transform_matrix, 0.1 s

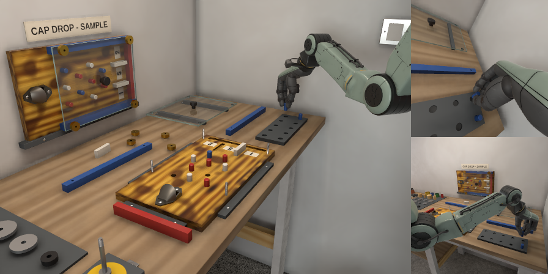R 712 -13 71, 0 0 -100, 100 -2 0, 4, tips 20 43 148, 31 68 150, 8 64 150, -14 49 77. Base. Camera -375 684 455, 87 -30 -39, -32 -95 0
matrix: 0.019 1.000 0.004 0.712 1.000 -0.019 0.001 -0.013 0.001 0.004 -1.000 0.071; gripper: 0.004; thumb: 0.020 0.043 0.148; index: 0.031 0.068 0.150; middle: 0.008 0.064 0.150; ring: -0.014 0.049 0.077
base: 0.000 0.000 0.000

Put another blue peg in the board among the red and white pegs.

matrix: -0.007 1.000 -0.004 0.689 1.000 0.007 0.004 0.016 0.004 -0.004 -1.000 0.097; gripper: 0.000; thumb: 0.020 0.050 0.146; index: 0.030 0.064 0.149; middle: 0.008 0.060 0.148; ring: -0.014 0.049 0.074
base: 0.000 0.000 0.001
